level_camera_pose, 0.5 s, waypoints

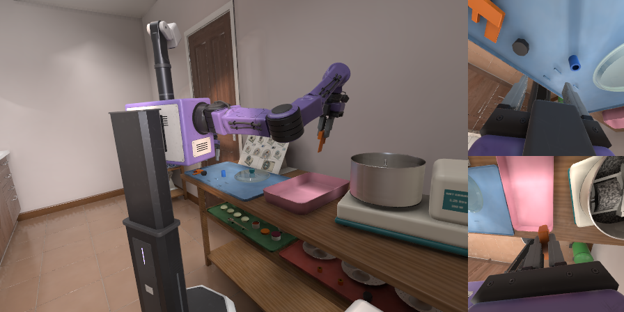R 336 137 903, -14 98 15, 70 21 -69, 15. L -171 339 1491, -10 95 -31, 94 -1 -33, 72. Base. Camera 463, -2 22 98, 100 7 0
R584534476486598515570521431015 L457585623490595469594499467072 B500500500

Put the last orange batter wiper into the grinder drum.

R614535439499600501576501435000 L436597647496600496573500432072
